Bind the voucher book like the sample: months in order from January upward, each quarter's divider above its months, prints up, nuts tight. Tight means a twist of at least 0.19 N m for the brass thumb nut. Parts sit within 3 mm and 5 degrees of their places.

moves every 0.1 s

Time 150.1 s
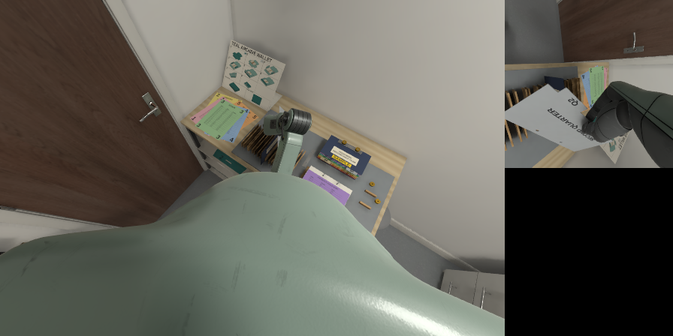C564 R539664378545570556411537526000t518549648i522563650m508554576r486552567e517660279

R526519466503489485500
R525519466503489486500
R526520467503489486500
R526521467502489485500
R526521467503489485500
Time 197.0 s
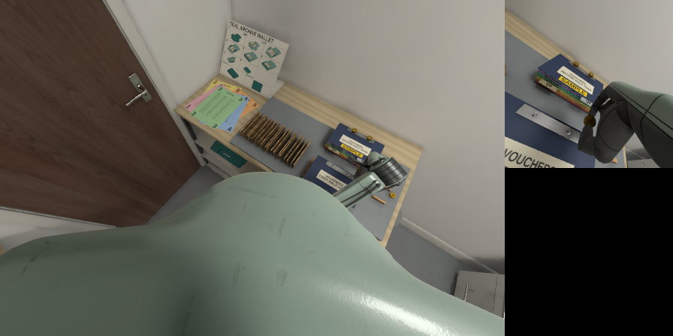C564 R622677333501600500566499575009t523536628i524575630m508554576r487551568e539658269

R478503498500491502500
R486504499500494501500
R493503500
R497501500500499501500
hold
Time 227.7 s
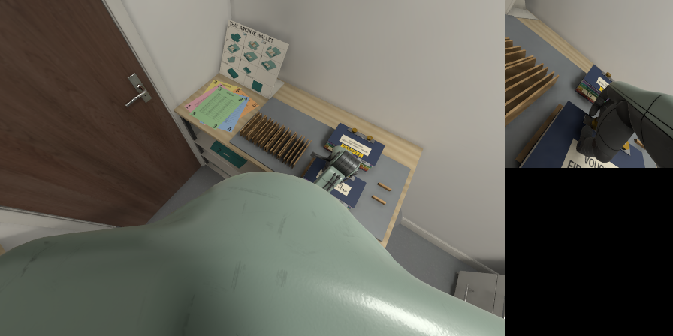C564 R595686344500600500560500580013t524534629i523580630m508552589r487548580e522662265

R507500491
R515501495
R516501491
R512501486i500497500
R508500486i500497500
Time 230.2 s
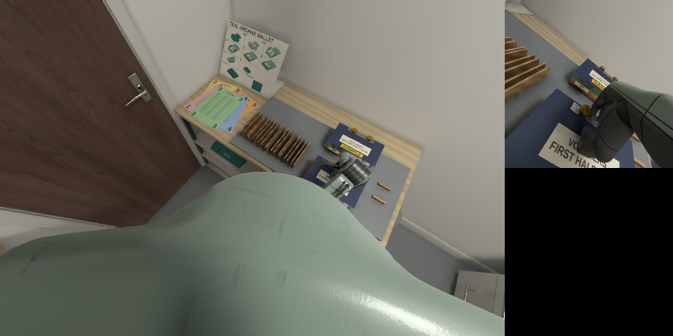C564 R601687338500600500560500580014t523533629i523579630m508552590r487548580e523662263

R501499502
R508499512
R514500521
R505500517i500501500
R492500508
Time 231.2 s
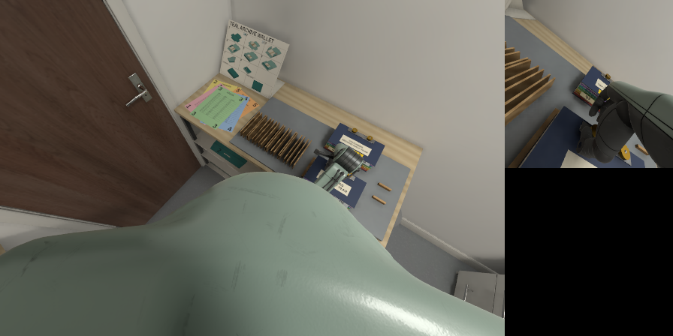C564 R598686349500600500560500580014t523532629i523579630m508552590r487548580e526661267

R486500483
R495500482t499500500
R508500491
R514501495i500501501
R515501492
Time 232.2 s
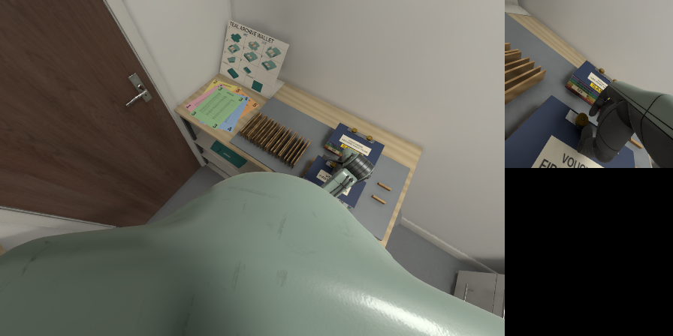C564 R605686344500600500560500580014t522533629i523579630m508552590r487548580e528661267

R492501508
R485499506
R484500510
R487501515t504501500
R491501516t504502499
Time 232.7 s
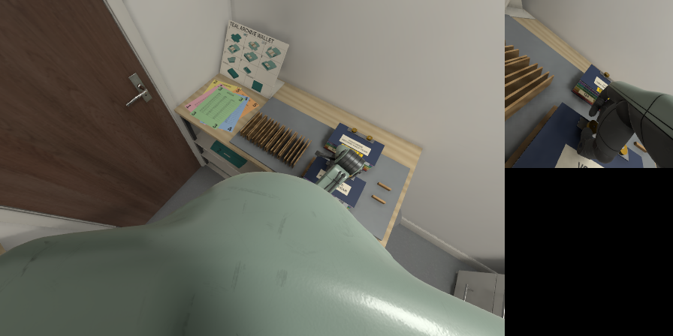C564 R599687348500600500560500580015t522531630i523579631m508552590r487548580e526661267

R489500500t503503499
R486499483t501502499
R495499483t499500500
R508500491
R514501495
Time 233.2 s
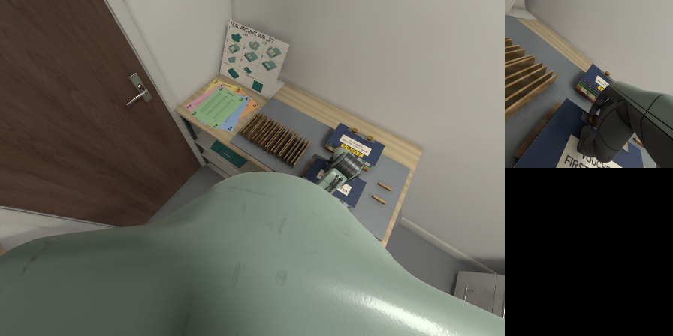C564 R597686344500600501560499580014t523533629i523580631m508552590r487548580e523662265

R515501492
R512500486
R508500486i500498499
R511500501
R514500517
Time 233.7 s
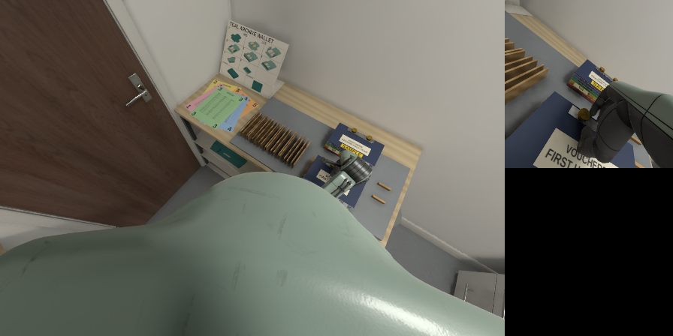C564 R604686342500600500560500580014t523533629i523579630m508552590r487548580e526662265

R506500517
R492501508
R485499506
R484500510
R488501515t504502499
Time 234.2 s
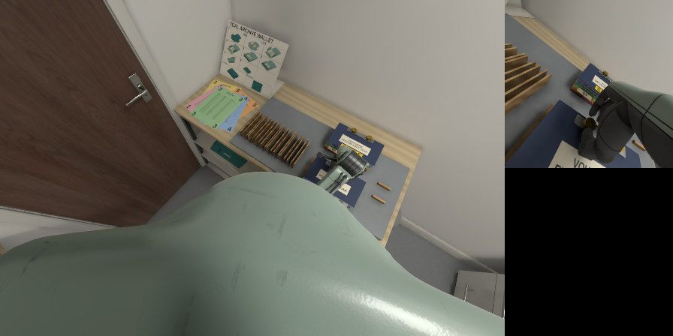C564 R600687347500600500560500580016t521531630i523579630m508552590r487548580e526661268

R491501515t504503498
R489500500t502504498
R486499483
R494499482t499500500
R507500491
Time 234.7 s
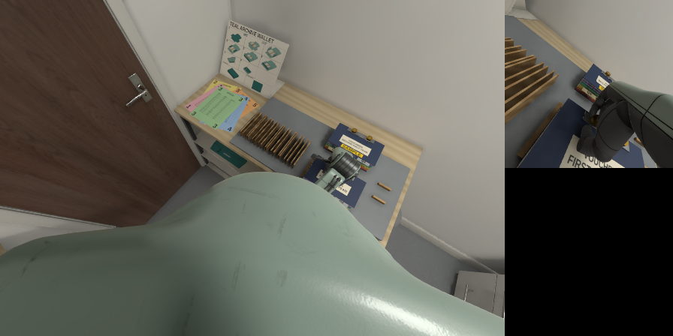C564 R596686344500600501560499580013t523534628i523580630m508552590r487548580e522662264

R514501495i500501500
R516501492
R513500486i500499500
R507499484i500498500
R502500490i500497500
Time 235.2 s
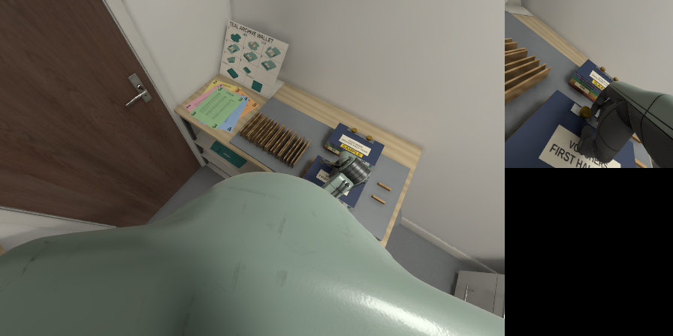C564 R601687339500600500560500580014t523533628i523581631m508552590r487548580e524662264

hold
Ri500497499
hold
R501500501
R508500511
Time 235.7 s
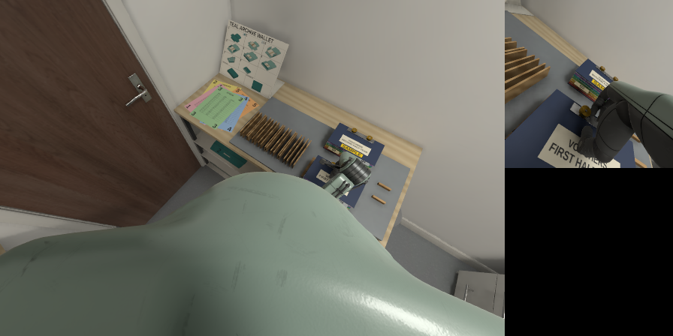C564 R602687339500600500560500580013t523533628i523579630m508552590r487548580e524662264

R514500520
R506500517i500501500
R492500508
R485499506500500500500
R484500510t503500500
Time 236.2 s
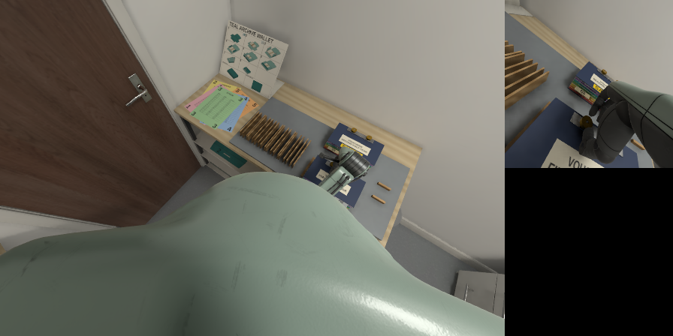C564 R601687346500600500560501580015t519532629i523579630m508552590r487548580e527661268

R487500515t504501500
R491500516t504502499
R489500501
R486500483t501502499
R494499482t499500500
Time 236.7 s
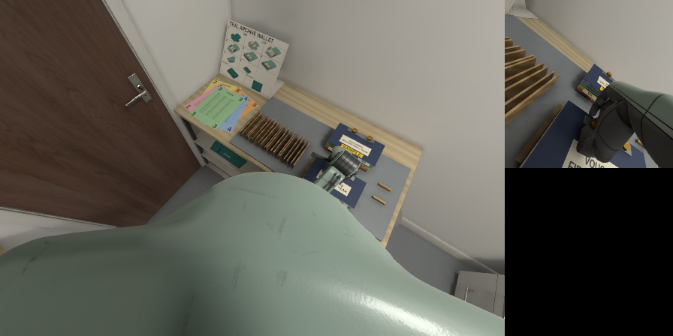C564 R595687345500600500560500580014t524533629i523580630m508552590r487548580e522662265

R507499491
R514501495
R516501492
R512500486
R508499486i500498500
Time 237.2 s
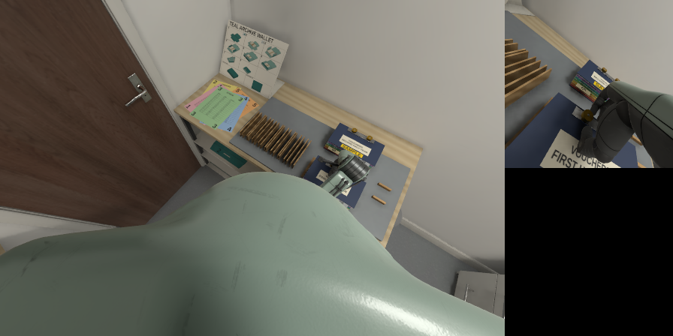C564 R601687340500600499560501580015t522533629i523581631m508552590r487548580e524662264

R511500502i500497500
R515500518
R506500517
R492501508i500501500
R485499505
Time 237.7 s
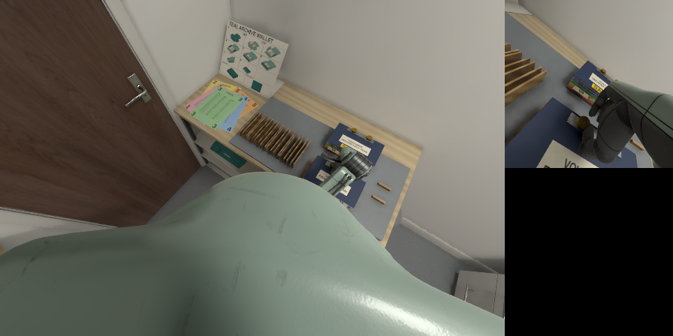C564 R603687344499600499560501580014t519532629i523579631m508552590r487548580e527661267

R484500509
R487501515t505502499
R491500516
R489500501
R486500485t502505497
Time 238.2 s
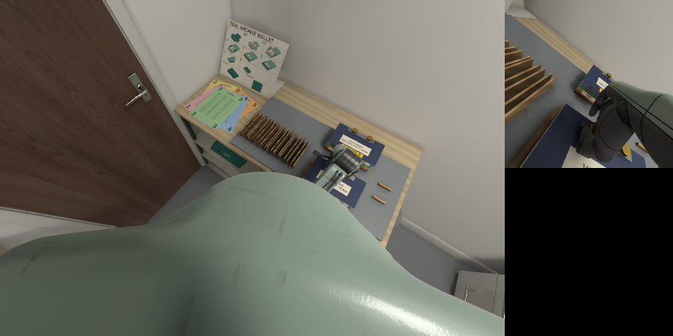C564 R596687346500600499560501580014t524533629i523580631m508552590r487548580e524661266

R495500484t500502499
R507499491t499500500
R513501494
R515501491i500498499
R512500486t499499500
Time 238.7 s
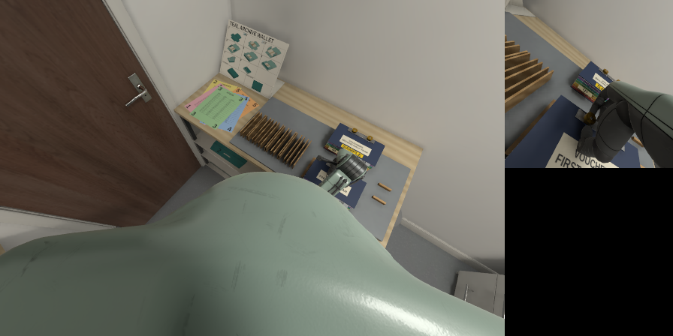C564 R600687341500600499560501580014t523534628i523582631m508552590r487548580e524662264

R509500487i500497499
R511500502i500496499
R514500517
R505500516i500500501
R492500508i500501500
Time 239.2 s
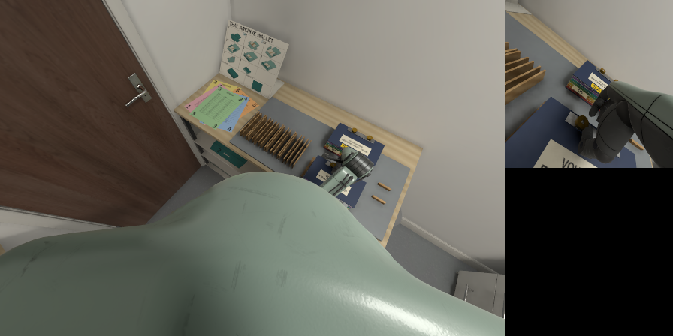C564 R604687344499600499560501580014t520533628i523579631m508552590r487548580e528661267

R485499506i500501500
R484500510t504501500
R487501515
R491501515t505502499
R489500501t504503498
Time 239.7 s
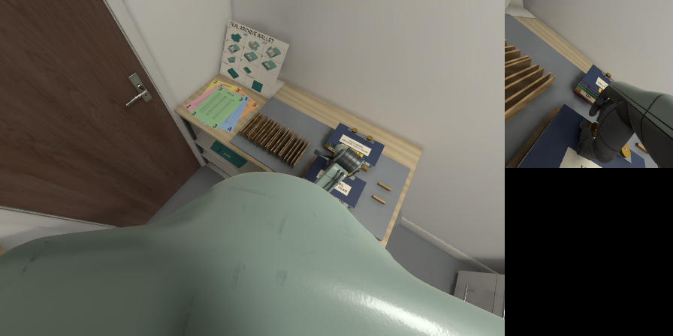C564 R598687348500600499560501580016t523531630i523579630m508552590r487548580e526661267

R486499486
R495499485t500502499
R508499491t498500500
R514500494
R515501491
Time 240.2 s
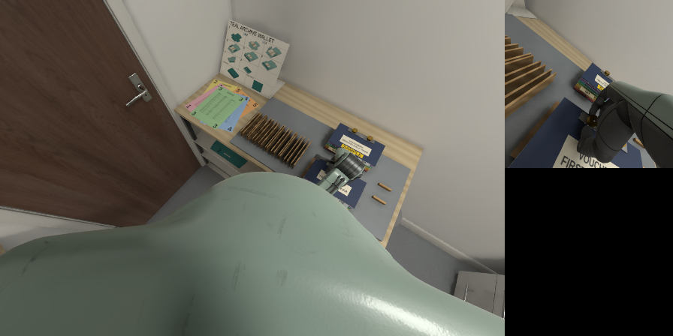C565 R599687343500600500560500580014t523534628i523581631m508552590r487548580e524662264

R513501486
R509500486
R511499501
R514500517i500498500
R506501517
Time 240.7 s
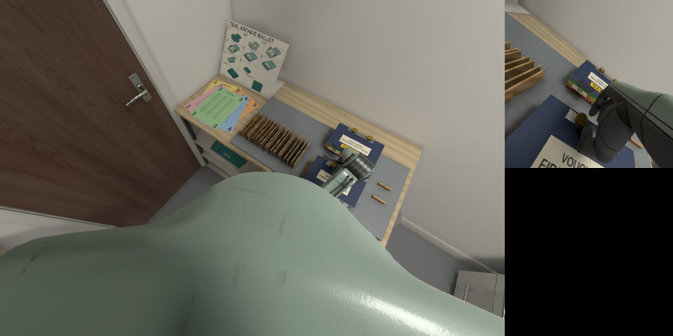C564 R605687344500600499560501580014t522533628i523579631m508552590r487548580e528661267

R493501508
R487499504
R487500504
R490501502t504501500
R493501500t505501500
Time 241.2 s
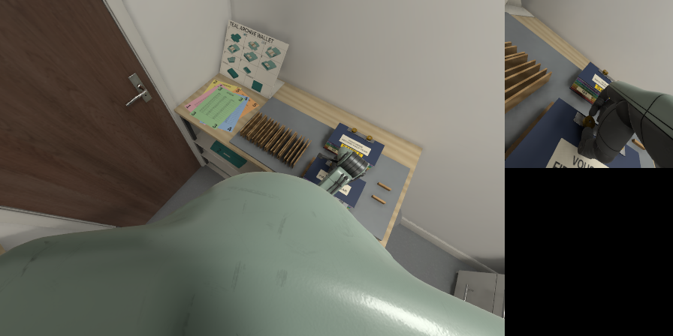C564 R601687345500600500560500580014t522532629i523579631m508552590r487548580e526661266

R497500499
hold
hold
hold
R500493500t499499500i500502500
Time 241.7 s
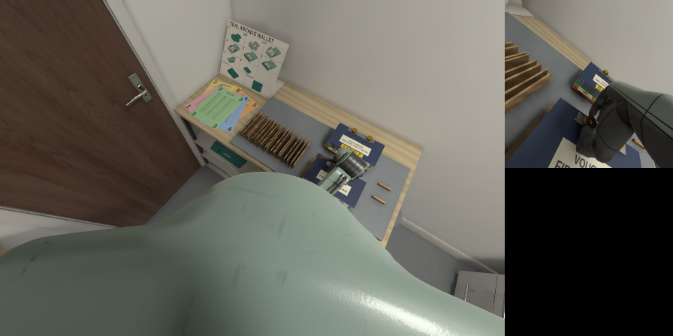C564 R600687344500600499560501580014t524533629i523579631m508552590r487548580e525662266

R500485499t498495500i499505500
R500480499t498494500i499506500
R500480500t499495500
R500488500
hold
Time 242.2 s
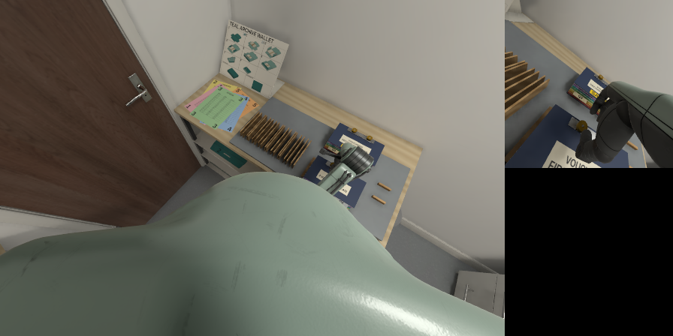C564 R600678344500600500560501580023t522527629i522585631m508552590r487548580e527661268

hold
Ri500501500
Rt501498504i500505506m499500504
Rt501488515i501517516m498502524
Rt500474519i505530518m498526548
Rt500468514i507531511m500564552
Rt499475504i506517503m502562533
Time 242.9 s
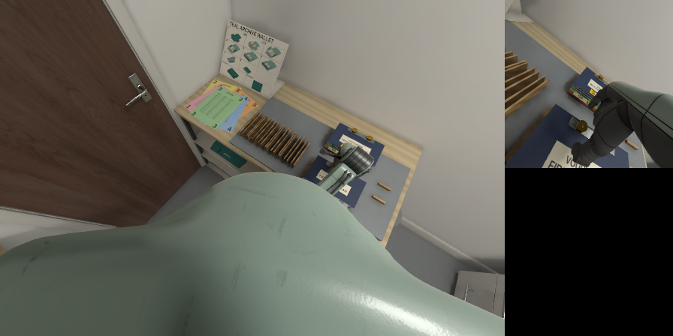C564 R600678344500600499560501580077t522501649i526617650m506578640r487548580e528661268

Rt497487499i504505500m502545510
Rt497494498i502503499m501520500
hold
hold
Rt500499500
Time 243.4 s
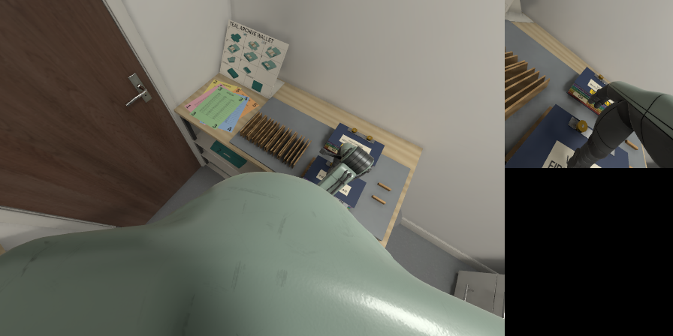C564 R600678344500600500560501580115t519487647i530625649m508626650r487548580e528661268

hold
Rt500507501i500494501m500498500
R500499500501496500500t500511501i500491501m500495500
R500499500501492500500t500512501i500489501m500491500
R500499500501490500500t500510500i500490500m500490500
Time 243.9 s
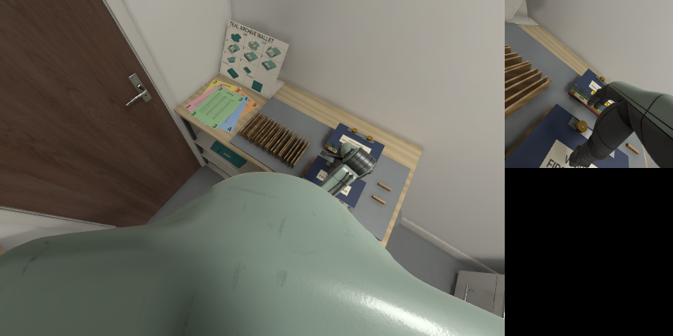C564 R600678344500600500555500584102t520497649i530616650m508621650r487548580e528661268

R500500500501488500500t500510500i500490500m500489500
R500499500502486500500t500510500i500490500m500490500
R500499500502486499500t500511500i500489500m500489500
R500500500501486499500t500511500i500489500m500489500
R500500500501486500500t500511500i500489500m500489500
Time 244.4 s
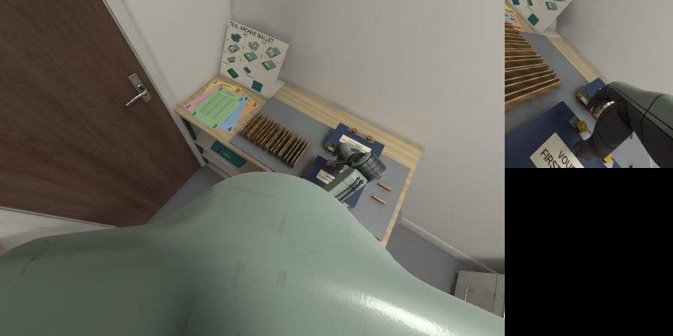C564 R600678344501600503532497595069t519513649i530599650m508603650r487548580e532660268

R500499500502487500500t500510500i500489500m500489500
R500499500502486500500t500509500i500489500m500489500
R500499500501486500500t500508500i500494500m500489500
R500499500501487500500t500507500i500495500m500494500
R500499500501487500500t500502500i500497500m500495500
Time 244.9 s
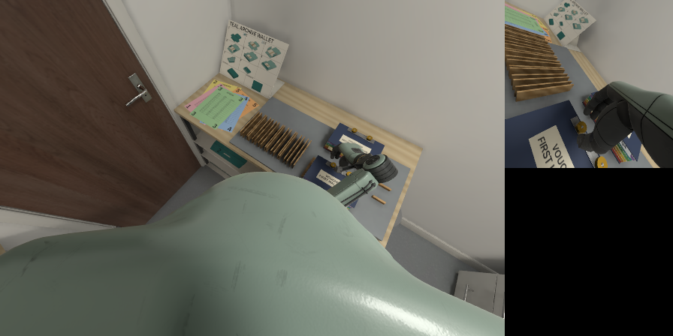C564 R600677345500600506506494600040t519527649i530585650m508587650r487548580e537658269

R500500500501488500500t500499500i501500500m500499500
R501500500501490500500t501507498i500496499m500495499r500500499
R500500499501493500500t500501500i500499500m500499500r500500501
Rt500504500i500498500m500498500r500501500
R500499500500499500500t501511498i499494499m500494498r500501497
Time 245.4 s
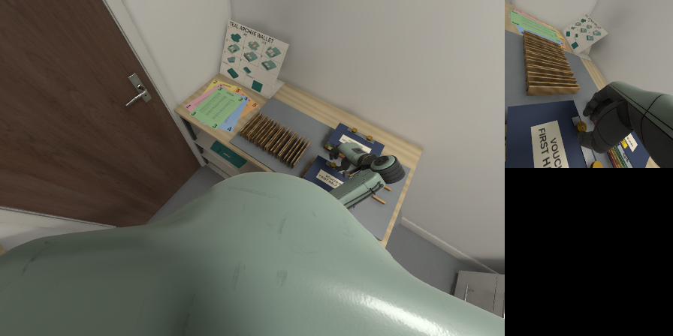C564 R600678344499600508490492599033t520530648i531582650m508583650r487548580e540657270

Rt500501500i500499500m500499500r500500499
Rt499496501i500502501m500501501r500499501
Ri501504501
R500501500
R499505500t500499500
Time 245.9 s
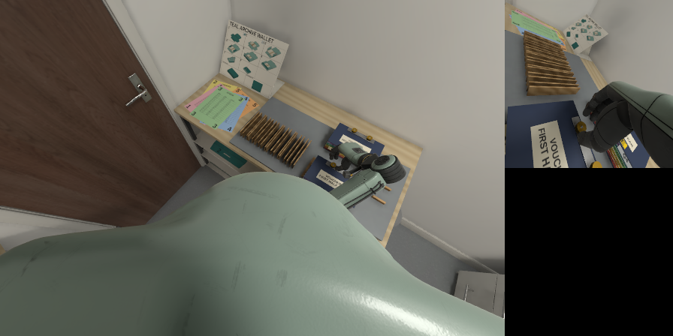C564 R600677344499600507490493599033t519530649i531582650m508582650r487548580e541657270

R499509500
R500510500
R500509500
R500506500
hold
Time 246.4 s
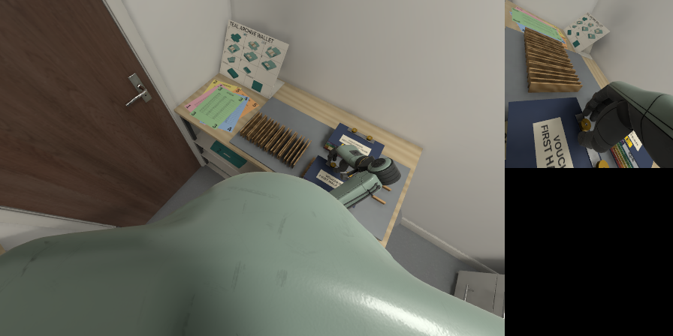C564 R600682344499600507490493599033t519530649i531583650m508582650r487548580e539657270

hold
hold
R499500500t500504500i500496500m500496500
R498501500t500505500i500494500m500494500
Rt500505500
Rt500505500i500494500m500494500
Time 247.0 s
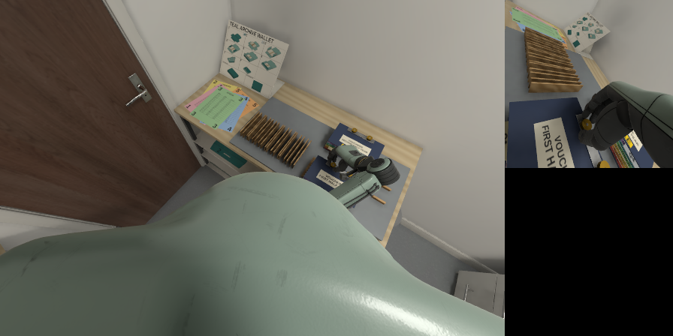C564 R599682344499600507490493599024t519534649i531577650m508577650r487548580e539657270

Rt500501500i500494500m500494500
R500501501500502500500t500499500i500494500m500494500
R500501501500508500500i500494500m500494500
R500501500500515500500t500503499i499498499m500499499
R499501499500518500500t502517496i498494498m500495497r500501498
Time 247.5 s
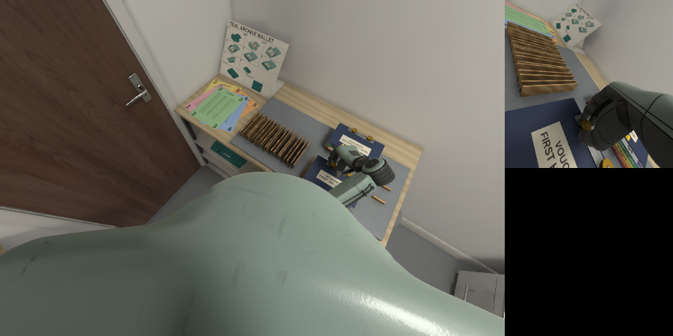C564 R599682345500600508505492600019t518533649i531571650m508572650r487548580e536659268

R499501499500519500500t504529491i498490496m499489494r500500496
R500501500500519500500t506536487i497485494m499483492
R500501500500519500500i497485494r500500496
R500501501500519500500i497484494m499482492r500500497
R500500501499519499500m499482491r500500497
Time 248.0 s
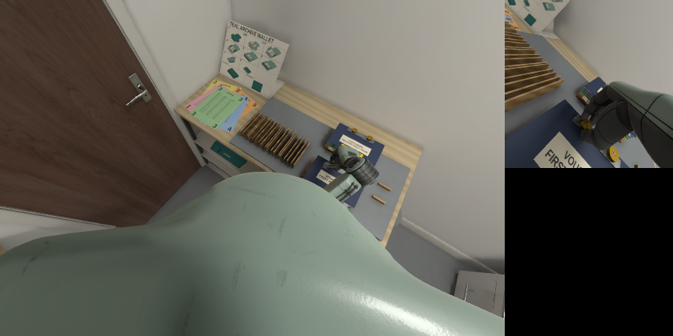C564 R599682345502600507540493591014t515537648i531570650m507571650r487548574e527661265

R500500500499518499500t509534487r500501497
R500501501500518500500
R500500501500519500500t510534487r500501497
R499500501500519499500t510531489i496486495m499485493r500501497
R499500501500519499500t510534487i496484494m499483492r500501497
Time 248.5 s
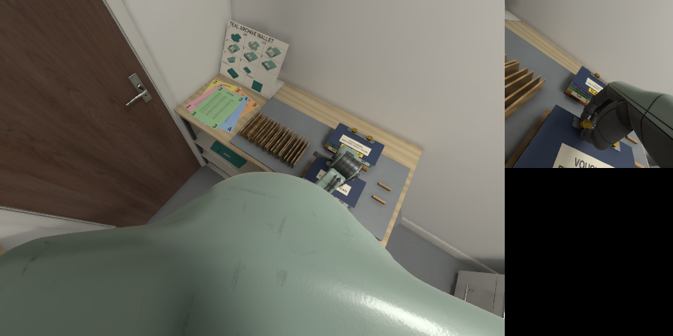C564 R599682345505600506567493574014t516537648i532570650m508571650r487550570e521662264

R500500501500519500500t511534487r500501498
R500501500500519500500m499482491r500502499
R500501500500519500500t513535487i496486494m499481490
R500501500499519500500
R501501499499519501500t516534486m499477488
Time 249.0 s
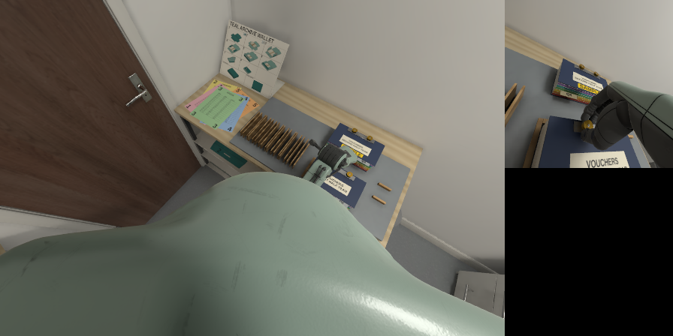C564 R599682345507600504589492544015t515537648i530568649m508576652r487552568e520663265

R501501498499515501500
R501501498499510501500
R501501498499508501500
R501501498500507501500t509534487i498488495m496475487
R501501497500507501500
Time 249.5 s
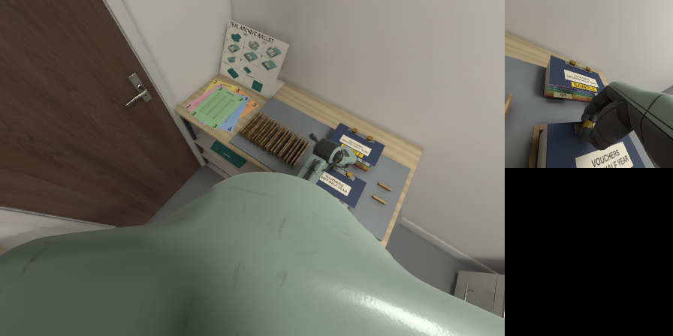C564 R599682345508600504595492530015t520537648i530566649m509576652r487552568e520662267

R501501497499507501500
Rt504533487i498489495m498478489
R500499499500499500500
hold
R501499498
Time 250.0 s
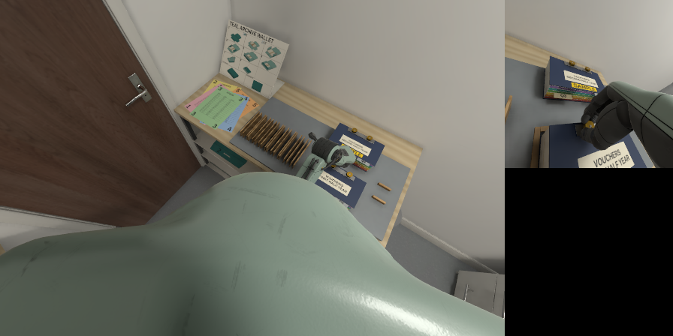C564 R599682346508600504595491529013t517538648i529564647m508577652r487552568e520662267

hold
hold
R500500499500500500500
hold
hold
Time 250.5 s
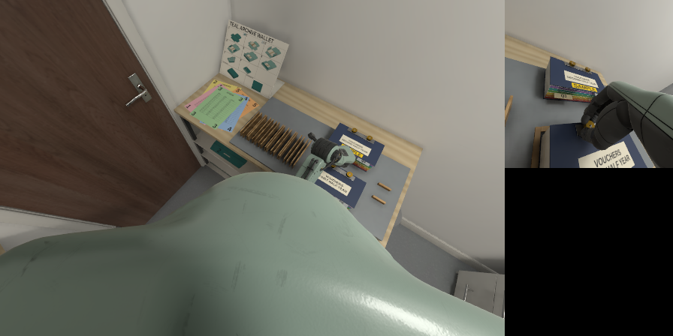C564 R599682346509600504595491529012t516539648i529562647m508577652r487552568e519662267

hold
Rt506528490i499494498m499479490
Rt503513496i500497499m500490496
Rt500499500i500501500m500501500
hold
Ri499501500
Rt501500500m500501500
Rt501499500i500502500m500502500
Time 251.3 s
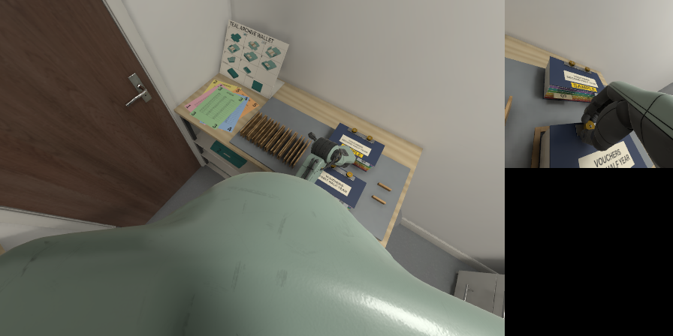C564 R599682346508600504595491528016t516536648i529564647m508578652r487552568e520662267

Rt501495499i500508500m500505499r500499502
Rt503492500i501516501m500505498r500498506
Ri502519502m500503498r500499506
Rt502498501i502511502m500500499r500499507
R501499499500498501500i501503502r500499506
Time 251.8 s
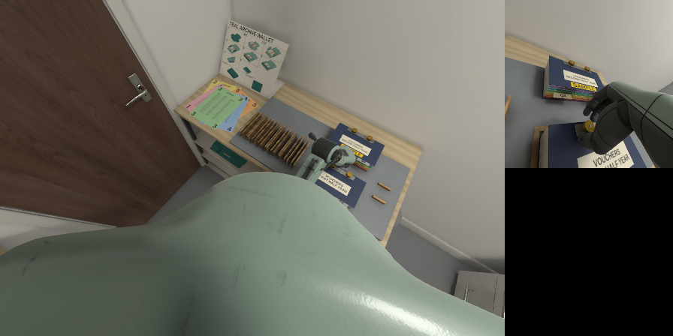C564 R599682346508600504595491529035t519529648i531584649m508583650r487550576e519662267

R502499497499496501500i500498501r500498505
R502499495499495501500t501501500m501499500
R501499495499494501500
R501499497499496500500
hold
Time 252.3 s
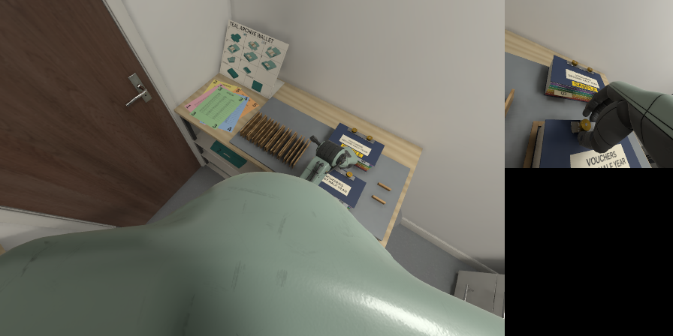C564 R600682344507600503593493537032t520530649i531581650m509582650r487548579e520662266

hold
R500500500500495500500
R500501500500491500500
R500501500500490500500
R500501500500489500500
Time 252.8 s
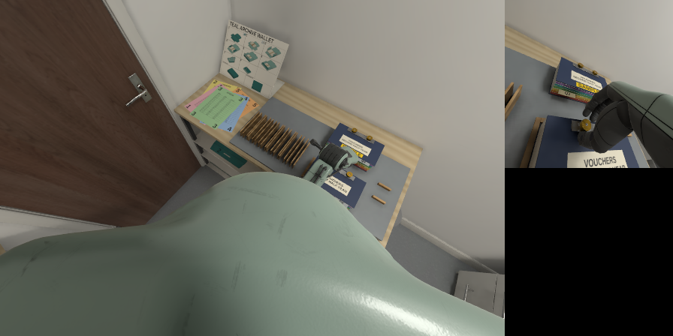C564 R600682344506600503587493548032t520530649i531581650m509582650r487548579e520662265

R500500500500486500500
R500500500500483500500
R500500500500482500500
R500500500500482500500
R500500500501481500500
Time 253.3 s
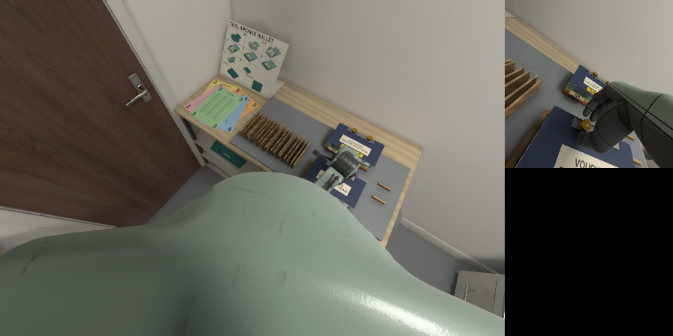C564 R599682344505600505570493572032t520530649i531581650m509582650r487548579e521662264

R500500499501481500500
R500500499500482501500
R500500500500482501500
R501500500500482500500
R501500500500482500500
